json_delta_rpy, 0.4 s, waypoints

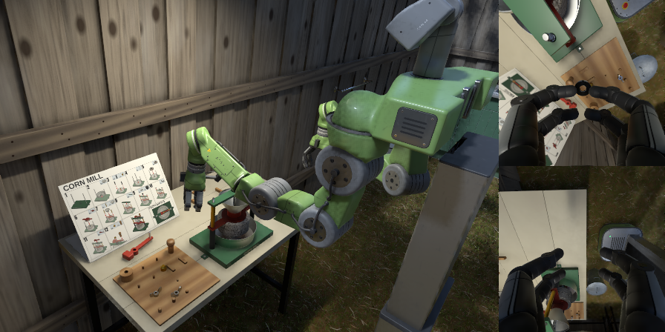R 458 -377 252, 0 14 -99, -100 -1 0, 53, tips 18 -35 146, 18 35 146, -18 35 146, -18 -35 146. L 600 206 240, 8 8 -99, -80 59 -2, 16, tips 19 17 131, 18 -15 132, -18 -12 130, -18 12 130. Base. Camera -178 856 932, 56 -69 -46, -75 -66 7

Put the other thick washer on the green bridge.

{"right": {"position": {"x": 0.0, "y": -0.4, "z": -0.1}, "grip": 0.43, "thumb": {"thumb_x": 0.0, "thumb_y": -0.7, "thumb_z": 0.0}, "index": {"index_x": 0.0, "index_y": 0.6, "index_z": 0.0}, "middle": {"middle_x": 0.0, "middle_y": 0.3, "middle_z": 0.0}, "ring": {"ring_x": 0.0, "ring_y": -0.3, "ring_z": 0.0}}, "left": {"position": {"x": -11.2, "y": -69.9, "z": 44.9}, "rotation": {"roll": -5.2, "pitch": 4.0, "yaw": 21.7}, "grip": 0.01, "thumb": {"thumb_x": 0.0, "thumb_y": -2.0, "thumb_z": -1.0}, "index": {"index_x": 0.0, "index_y": 3.1, "index_z": -1.3}, "middle": {"middle_x": 0.0, "middle_y": -0.1, "middle_z": -0.1}, "ring": {"ring_x": 0.0, "ring_y": 0.0, "ring_z": 0.1}}, "base": {"forward": -0.2, "left": 0.0, "turn_left": 0.0}}
